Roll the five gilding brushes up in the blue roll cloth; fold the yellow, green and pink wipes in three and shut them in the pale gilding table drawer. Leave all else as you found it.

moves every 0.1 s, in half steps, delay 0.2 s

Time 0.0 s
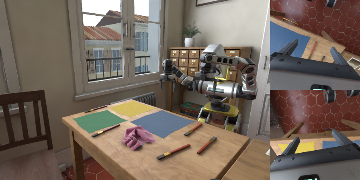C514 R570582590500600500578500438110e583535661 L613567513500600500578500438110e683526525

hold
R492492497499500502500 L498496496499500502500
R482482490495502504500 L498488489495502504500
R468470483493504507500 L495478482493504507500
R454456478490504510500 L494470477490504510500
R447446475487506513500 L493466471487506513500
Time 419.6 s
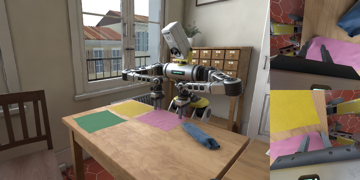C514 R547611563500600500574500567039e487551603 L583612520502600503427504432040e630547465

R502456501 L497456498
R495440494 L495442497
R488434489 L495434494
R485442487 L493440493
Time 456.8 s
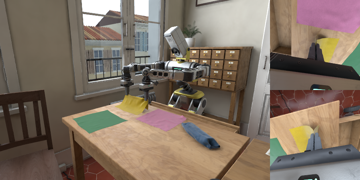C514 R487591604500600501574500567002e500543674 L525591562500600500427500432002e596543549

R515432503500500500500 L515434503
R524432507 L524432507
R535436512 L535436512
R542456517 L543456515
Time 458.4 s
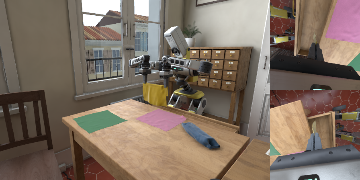C514 R529575623499600500574500567002e500535687 L567575581500600500427499432002e621530533

R525552517 L526552515
R518558512 L518558512
R515564510e499522509 L515562510
R512566508 L512562508e502528497
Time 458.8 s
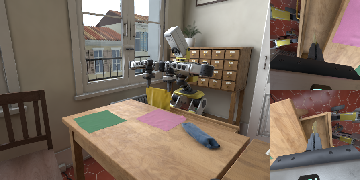C514 R535586627500600500574500567002e499541689 L574587585500600500427500432002e622536532

R508560506 L508558506
R503546502e499516504 L504546501e504536498
R502534501e501520506 L503534499e503532495
R499518502e501514503 L500516500e500512500
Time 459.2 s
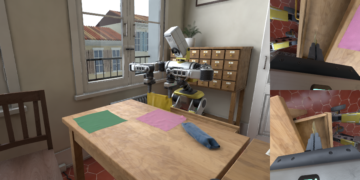C514 R537599628500600500574500567002e500545690 L576599586500600500427500432002e623543532

R499506502 L500504500500500500500
hold
hold
L500500500
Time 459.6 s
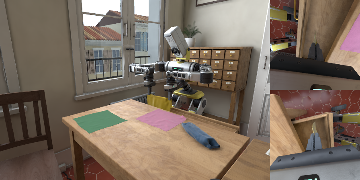C514 R537601628500600500574500567002e500547690 L576601586500600500427500432002e623545532

hold
hold
hold
hold
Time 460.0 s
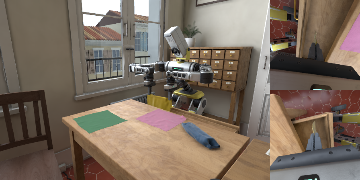C514 R537601628500600500574500567002e500547690 L576601586500600500427500432002e623545532

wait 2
R500510500 L500510500
R498520499499500502500 L499522497499500502500
R497530498496500502500 L498530496498500503500
R495536497495500504500 L496536495497500505500
R492540494495500507500 L493540493494500505500
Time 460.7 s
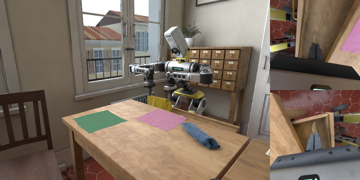C514 R537605628499600499574501567002e500549690 L575605586499600499427499432002e623547532

R486540488494500508500 L488540489493500507500
R478538482490500510500 L481536482490500510500
R474534477489500512500 L474534475489500512500
R471534475489500512500 L471534475489500512500
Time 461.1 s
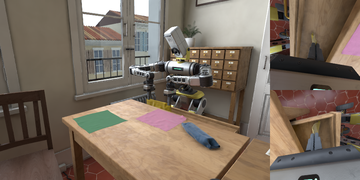C514 R534614625494600494574509567002e500553690 L572614583493600494427491432002e623551532

R471534475488500514500 L471534475488500514500
R473534476487500515500 L474536475488500514500
R473536476487500515500 L475536476487500515500
R473536476487500515500 L474536477487500515500
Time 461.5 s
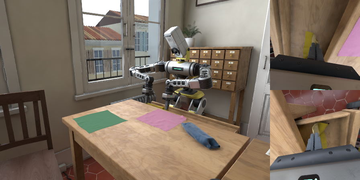C514 R528622620484598485572522566002e501557689 L566622578484598486428479434002e623555533

R473534479487500515500 L476534479487500515500
R476530481489500512500 L478530480489500512500
R480528484492500509500 L481526482492500509500
R485520487494502505500 L486520485494500505500
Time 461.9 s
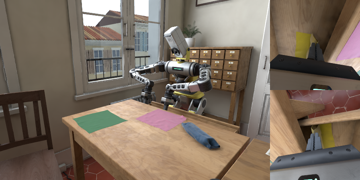C514 R523629615474594477569535564002e502561689 L561629573474594477431465437002e622559534

R490512490497502505500 L491514489
R493506495 L495508494499500502500e497498501
R496504499500500500500 L498502499
hold
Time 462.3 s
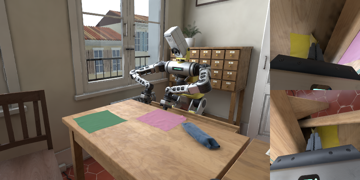C514 R521633613471592474568539562002e502563688 L559633571471592474432462438002e622561534

hold
R504500505 L505502503
R507504507 L510504507
R510508510e500498500 L514508512
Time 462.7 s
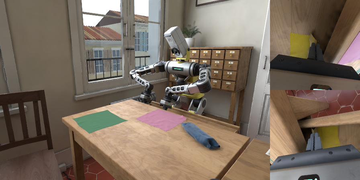C514 R521633613472592474568539562002e502563688 L559633571471592474432461438002e621561534

R514510512501500498500 L517510514501500498500
R517512514 L519512515
R518516517504500498500 L520514516502500497500
R518518517507500493500 L519518518507498493500
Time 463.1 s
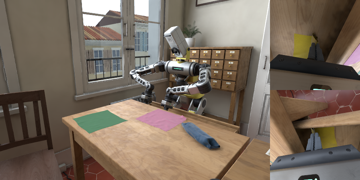C514 R524635616472593474569538562002e503564689 L562635574472593475432462438002e622562535

R518520517511500488500 L519522518511500488500
R518522517512500486500 L519522515512500486500
R518524517512500486500 L519524515512500486500
R518524517515500486500 L519524515513500485500
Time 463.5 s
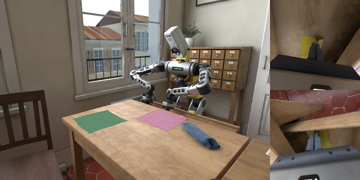C514 R528639620479596481571528565002e503565689 L567639578479596481429472435002e622565536

R516524516516500484500 L519524515516500484500
R515522513515500486500 L515522513515500486500
R514520512512500486500 L512520511512500486500
R508516510510500490500 L509516508508500488500
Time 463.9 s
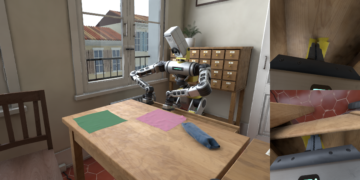C514 R531645623490599491573513567002e503566687 L570645581490599492427487433002e623567536

R505510506507500493500 L507510505506500492500
hold
R502502501
hold
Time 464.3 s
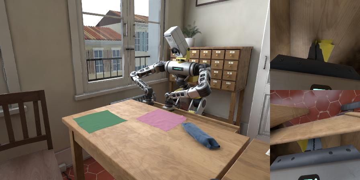C514 R533647624496600497574505567002e504567686 L572647583496600497426495432002e622568537

hold
R499500502500500500526 L500502500500500500526
hold
hold
hold
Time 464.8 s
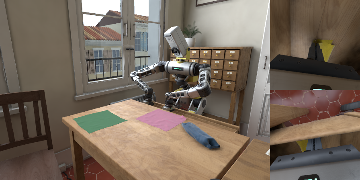C514 R533647625496600497574505567028e504567686 L572647583496600496427495432028e622568537

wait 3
R502496501 L503496502
R505492503 L505492503
R507486505502500497500 L505486503503500499500
R507478505503500495500 L507476505505500496500
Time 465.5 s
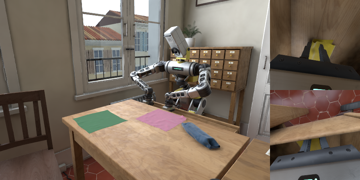C514 R533646625496600497574505567028e503567687 L572646583496600497426495432028e622568537

R503462502503500495500 L505460503505500493500e496474492
R501444503505500496500 L501446503503500495500
R498428499 L497428501502500497500
R498416496501500498500e489456502 L498416496
